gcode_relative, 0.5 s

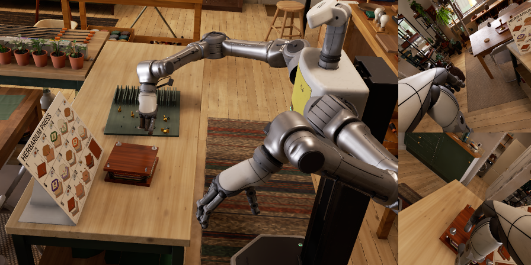R 639 -119 123, 0 0 -100, -2 100 0, 15, tips 16 29 122, 17 73 124, 7 47 80, -11 43 71. L 403 615 408, 0 -1 -100, -97 -26 0, 104, tips 9 10 133, 25 -112 135, 6 -113 135, -11 -113 131. Base. Camera 506 1358 1107, -3 -83 -55, -100 0 6

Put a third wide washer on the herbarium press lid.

T1 G91 G1 X48.5 Y-120.1 Z-23.2 A0.0 B0.0 C0.0 S14.7
T2 G91 G1 X0.0 Y-0.5 Z0.2
